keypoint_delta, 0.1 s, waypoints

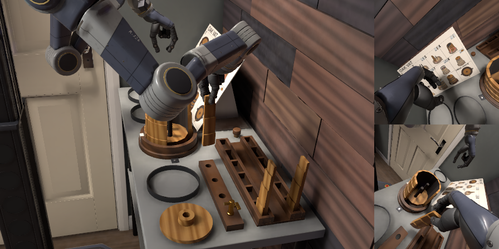R 77 502 1033, 0 100 0, -48 0 88, 5, tips 15 35 124, 23 56 126, 7 55 126, -10 43 56, -22 42 51. L -71 452 1317, 0 100 0, -95 0 -31, 24, tips 15 -27 125, 24 -66 126, 6 -66 125, -10 -40 66, -22 -39 60. Base. Camera 703, 1 50 87, 100 -3 0

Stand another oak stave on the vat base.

R479501519498501510495500497t502518494i499492497m498492496r500500500l500500500 L500500500504500501496500498t500500500r500500499l500500500 B501500500
